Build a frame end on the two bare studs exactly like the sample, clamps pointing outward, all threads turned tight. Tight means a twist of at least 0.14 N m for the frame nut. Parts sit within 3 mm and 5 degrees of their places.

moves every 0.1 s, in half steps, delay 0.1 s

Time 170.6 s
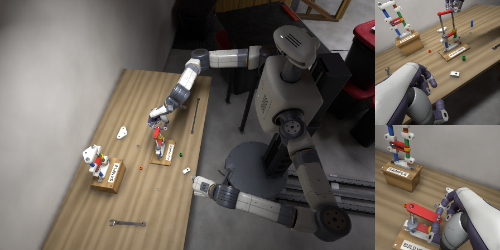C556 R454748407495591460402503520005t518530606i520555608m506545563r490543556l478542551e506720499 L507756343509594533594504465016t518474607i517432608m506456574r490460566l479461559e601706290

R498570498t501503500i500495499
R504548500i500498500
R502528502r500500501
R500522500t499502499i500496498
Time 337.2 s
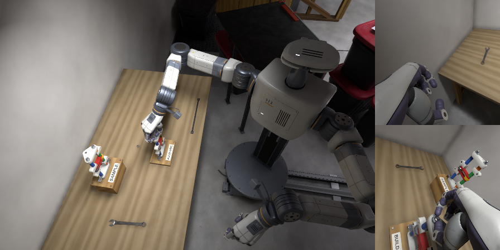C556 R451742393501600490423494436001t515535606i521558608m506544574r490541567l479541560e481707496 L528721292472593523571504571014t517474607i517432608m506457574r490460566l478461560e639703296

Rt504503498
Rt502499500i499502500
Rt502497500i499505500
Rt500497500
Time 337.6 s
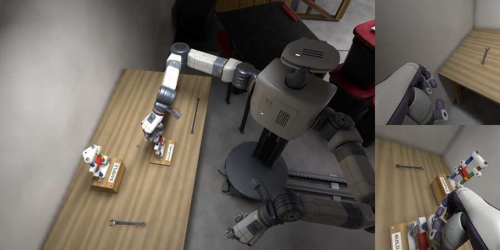C556 R451742393501600491423494436002t518534606i519559608m506544574r490541567l479541560e481707496 L528721292472593523571504571014t517474607i517432608m506457574r490460566l478461560e639703296

Rt496498500i503503500
Rt491500500i507499500
Rt489502500i510496499
Rt492503500i507495499
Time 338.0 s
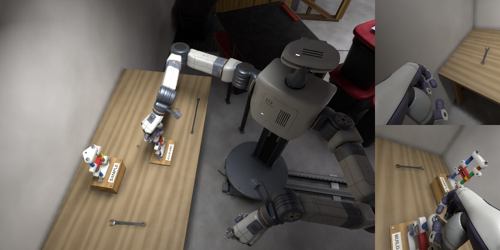C556 R451742393501600491423494436006t513532606i523562608m506544574r490541567l479541560e481707496 L528721292472593523571504571014t517474607i517432608m506457574r490460566l478461560e639703296

Rt497504500i503495499
Rt502505499i498494499
Rt504506499i496494499
Rt504504499
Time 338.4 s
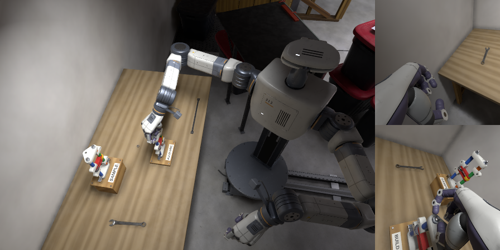C556 R451742393501600491423494436000t508537606i527555607m506544574r490541567l479541560e481707496 L528721292472593523571504571014t517474607i517432608m506457574r490460566l478461560e639703296

Rt504503499i497497499
Rt505503499
Rt505502498i496498498
Rt506502498i496498498
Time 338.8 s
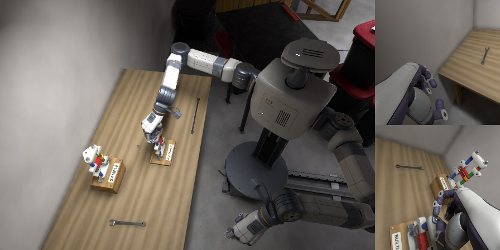C556 R451742393501600490423494436000t510536606i526556608m506544574r490541567l479541560e481707496 L528721293472593523571504571014t517474607i517432608m506457574r490460566l478461560e639703296

Rt506503498i495498498
Rt506503498
Rt505503498i497497498
hold
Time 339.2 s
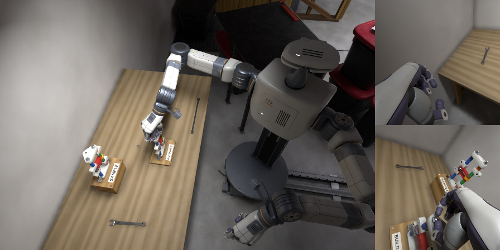C556 R451742393501600490423494436001t516535606i520558608m506544574r490541567l479541560e481707496 L528721292472593523571504571014t517474607i517432608m506457574r490460566l478461560e639703296

Rt502499500i499501499
Rt502498500i499504500
Rt501497500i499505500
Rt498498500i502504500
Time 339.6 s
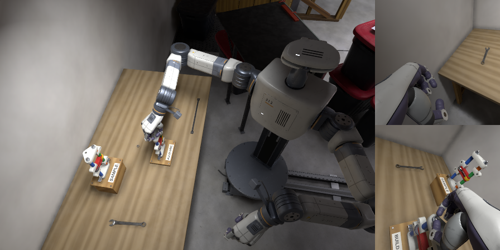C556 R451742393501600491423495436004t518534606i518560608m506544574r490541567l479541560e481707496 L528721292472593523571504571014t517474607i517432608m506457574r490460566l478461560e639703296

Rt493499500i506500500
Rt490501500i510497500
Rt490502500i509496500
Rt495503500i505495500
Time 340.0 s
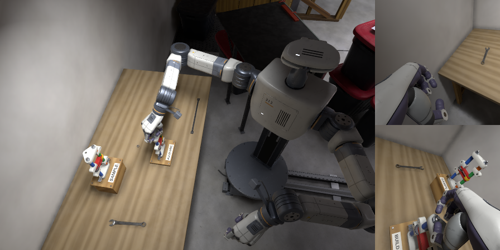C556 R451742393501600491423494436005t511532606i526561608m506544574r490541567l479541560e481707496 L528721292472593523571504571014t517474607i517432608m506457574r490460566l478461560e639703296

Rt500505500i499495499
Rt504506499i496494498
Rt505505499i496495498
Ri497497499
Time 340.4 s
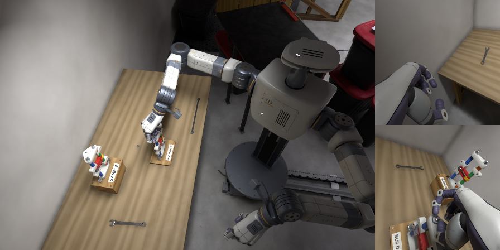C556 R451742393501600491423494436000t509537606i527556607m506544574r490541567l479541560e481707496 L528721293472593523571504571014t517474607i517432608m506457574r490460566l478461560e639703296

Rt504503499
Rt505503498i497497498
Rt505503498i496497498
Rt506503498i496497498
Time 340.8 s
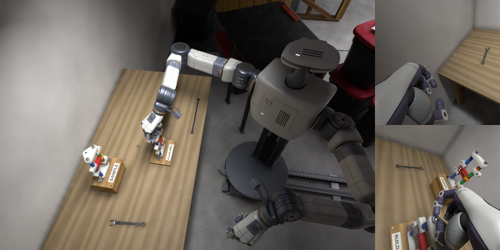C556 R451742393501600490423494436000t510536607i525557608m506544574r490541567l479541560e481707496 L528721293472593523571504571014t517474607i517432608m506457574r490460566l478461560e639703296

Rt506503498i496497498
Rt506503498i497497498
hold
Rt502499500i498500500
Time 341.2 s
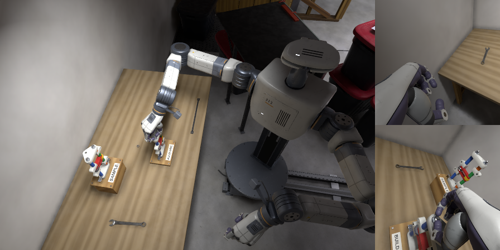C556 R451742393501600490423494436001t517535606i519558608m506544574r490541567l479541560e481707496 L528721293472593523571504571014t517474607i517432608m506457574r490460566l478461560e639703296

Rt502499499i499502499
R500502500t502497499i499505499
Rt500497500i501504500
Rt495498500i504502500
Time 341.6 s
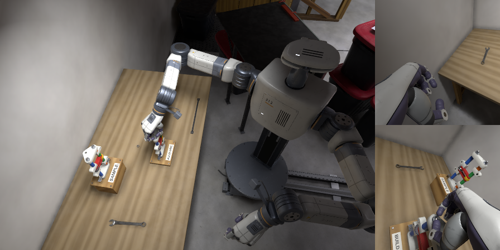C556 R451742393501600491423495436005t519533605i518561607m506544574r490541567l479541560e481707496 L528721292472593523571504571014t517474607i517432608m506457574r490460566l478461560e639703296

Rt490501500i508499500
Rt489502500i509497500
Rt492503500i506496500
Rt498504500i502495500
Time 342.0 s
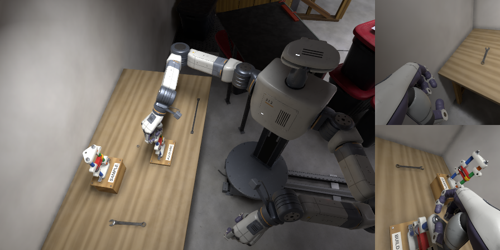C556 R451742393501600491423494436005t510533606i526561608m506544574r490541567l479541560e481707496 L528721292472593523571504571014t517474607i517432608m506457574r490460566l478461560e639703296

Rt503506500i498494499
Rt505506499i496494498
hold
Rt504503499i497497499
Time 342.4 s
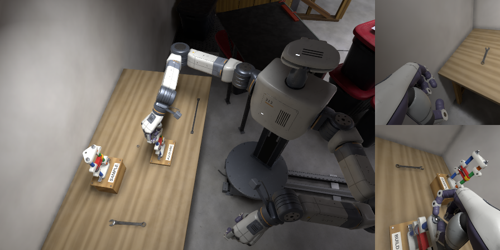C556 R451742393501600490423494436000t509537606i526556608m506544574r490541567l479541560e481707496 L528721293472593523571504571014t517474607i517432608m506457574r490460566l478461560e639703296

hold
Rt504503498
Rt505503498i498497498
Ri497497498
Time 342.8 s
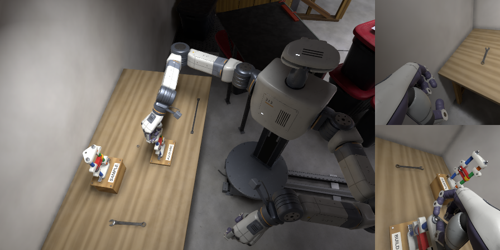C556 R451742393501600490423494436000t510536607i525556609m506544574r490541567l479541560e481707496 L528721293472593523571504571014t517474607i517432608m506457574r490460566l478461560e639703296

hold
Rt504503498
Ri498497498
Rt500499499i500501499
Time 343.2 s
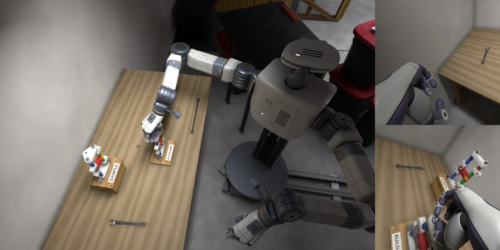C556 R451742393501600490423494436001t513535607i523557609m506544574r490541567l479541560e481707496 L528721293472593523571504571014t517474607i517432608m506457574r490460566l478461560e639703296

Rt499498499i502504499
hold
Rt497498500i503503500
Rt496500500i503500500
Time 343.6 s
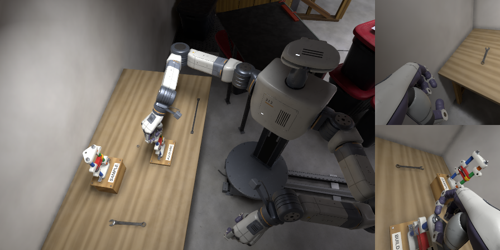C556 R451742393501600491423494436004t512533606i524561608m506544574r490541567l479541560e481707496 L528721292472593523571504571014t517474607i517432608m506457574r490460566l478461560e639703296

Rt495501500i504498500
Rt496501500
Rt499502500i501496500
Rt502504500i498495500
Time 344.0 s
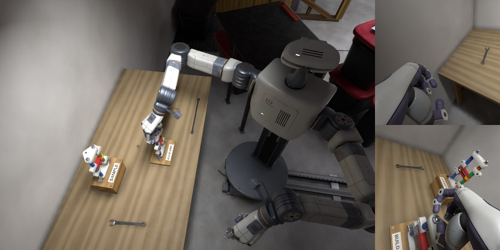C556 R451742393501600491423494436003t507534606i528560608m506544574r490541567l479541560e481707496 L528721292472593523571504571014t517474607i517432608m506457574r490460566l478461560e639703296

Rt504506499i496494499
Rt504505499
Rt504503499
hold
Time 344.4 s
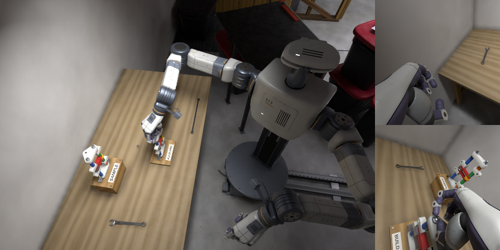C556 R451742393501600490423494436000t510537606i526556608m506544574r490541567l479541560e481707496 L528721293472593523571504571014t517474607i517432608m506457574r490460566l478461560e639703296

hold
Ri498497498
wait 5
Rt500501499i500499499
Rt498498500i502502500
Rt497498500i503504500
Rt499497500i501505500
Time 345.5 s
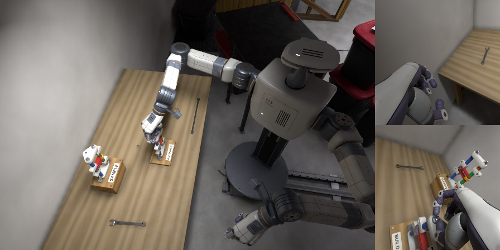C556 R451742393501600491423494436000t509536606i526557608m506544574r490541567l479541560e481707496 L528721292472593523571504571014t517474607i517432608m506457574r490460566l478461560e639703296

Rt504497500i497505500
Rt508497500i493504500
Rt508498500i492502500
Rt499500500i501500500
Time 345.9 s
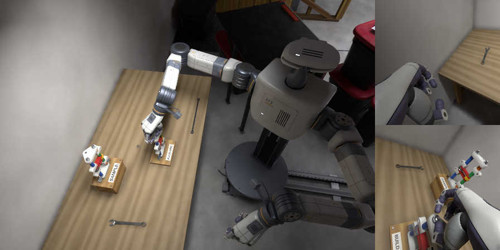C556 R451742393501600491423494436006t514532606i523563608m506544574r490541567l479541560e481707496 L528721292472593523571504571014t517474607i517432608m506457574r490460566l478461560e639703296

Rt501498501i498501500m500499500l500499500
Rt502498501i497501500r500499499
Rt504501500i496496499
Rt502505500i498495500
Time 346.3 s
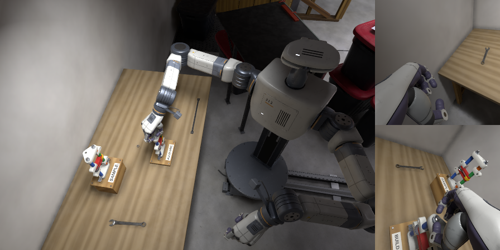C556 R451742393501600491423494436007t517531607i519563608m506543574r490540566l479540560e481707496 L528721292472593523571504571014t517474607i517432608m506457574r490460566l478461560e639703296

Ri500495500
Ri500495500
Rt500498500i500499500
Rt500500498i500497498m500500499r500500499l500500499
Rm500500497r500500497l500500497
Rt501502498i501496498
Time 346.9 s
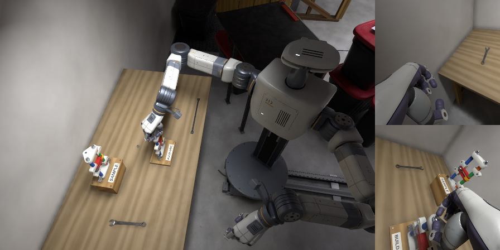C556 R451742393501600491423494436002t517533606i518559608m506543573r490540565l478540559e481707496 L528721292472593523571504571014t517474607i517432608m506457574r490460566l478461560e639703296

Rm500500497r500500497
Rt500502500m500500497r500500497l501501498
Rm500500497r500501498l501501498
Rr500501498l500501498
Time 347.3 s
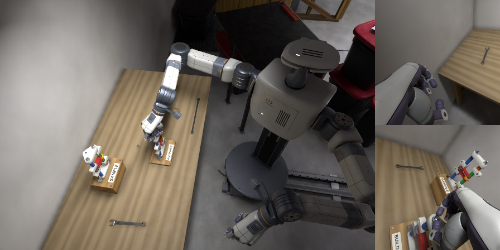C556 R451742393501600491423494436002t518534606i519559608m506543569r490540561l479540556e481707496 L528721292472593523571504571014t517474607i517432608m506457574r490460566l478461560e639703296

Rm500501498l500500498
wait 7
Rt500502499i500499499m500500501r500500501l500500501
Rt500499500i500504500m500500502r500500502l500500502
Rt500498500i501505500m500500503r500500503
Rt497498500i504504500m500500503r500500503l500500502
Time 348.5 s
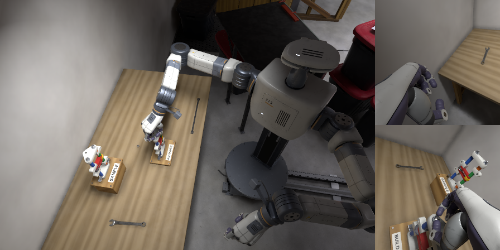C556 R451742393501600491423495436003t518534606i518559608m506544568r490541561l478540555e481707496 L528721292472593523571504571014t517474607i517432608m506457574r490460566l478461560e639703296

Rt493499500i507500500m500500503
Rt490501500i509497500r500500502l501499502
Rt492502500i507495500m500500502
Rt496503500i502495500r500500502
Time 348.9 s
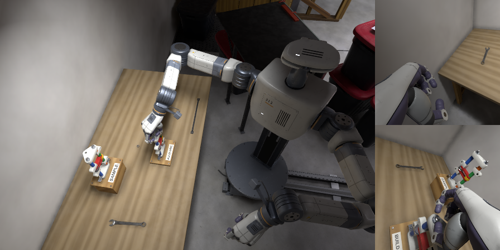C556 R451742393501600491423495436005t511533606i525562608m506544571r490541564l478540557e481707496 L528721292472593523571504571014t517474607i517432608m506457574r490460566l478461560e639703296

Rt501505499i498494499l500500501
Rt504506499i496494498m500500501
Rt505505500i497496499
Ri497498499r500500501
